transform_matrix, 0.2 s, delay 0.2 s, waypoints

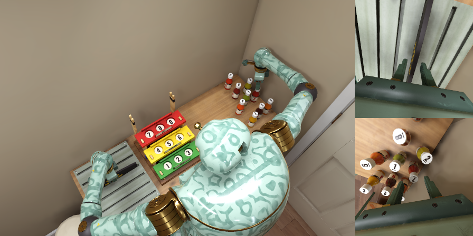R 408 -580 920, -11 -8 -99, 65 -76 -1, 53. L 431 330 831, 0 0 -100, 100 0 0, 35. Base. Camera -114 298 2168, 41 -27 -87, -56 -83 -1
right matrix: 0.749 0.653 -0.110 0.408 0.648 -0.757 -0.078 -0.580 -0.134 -0.013 -0.991 0.920; gripper: 0.053
left matrix: 0.001 1.000 -0.002 0.431 1.000 -0.001 -0.002 0.330 -0.002 -0.002 -1.000 0.831; gripper: 0.035
base: 0.000 0.000 0.000

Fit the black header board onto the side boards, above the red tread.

right matrix: 0.749 0.653 -0.110 0.407 0.648 -0.757 -0.078 -0.581 -0.134 -0.013 -0.991 0.919
left matrix: 0.007 1.000 0.001 0.431 1.000 -0.007 -0.003 0.329 -0.003 0.001 -1.000 0.822
